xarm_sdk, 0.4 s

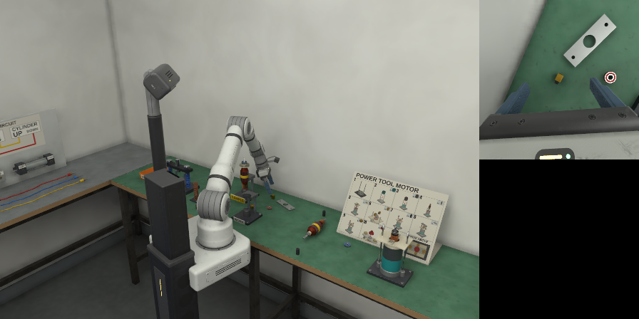R 648 290 873, 22 -24 -95, -76 -65 0, 102. Base. Camera -795 -1213 1899, 59 71 -38, 77 -64 -3
arm.set_servo_cartesian([648.4, 290.1, 873.2, -179.8, -19.0, -49.2])
arm.set_gripper_position(789)
base.move(0.0, 0.0, 0.0)

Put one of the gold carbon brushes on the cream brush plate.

arm.set_servo_cartesian([651.6, 290.0, 865.4, -179.8, -19.0, -64.1])
arm.set_gripper_position(399)
base.move(-0.1, 0.0, 0.0)
